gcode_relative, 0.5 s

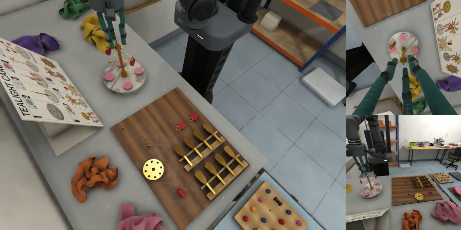R 477 -30 216, 0 0 -100, 94 34 0, 36. Base. Camera 710 487 700, -35 -29 -89, -75 66 8

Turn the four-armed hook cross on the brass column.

G91 G1 X0.2 Y-0.4 Z-24.9
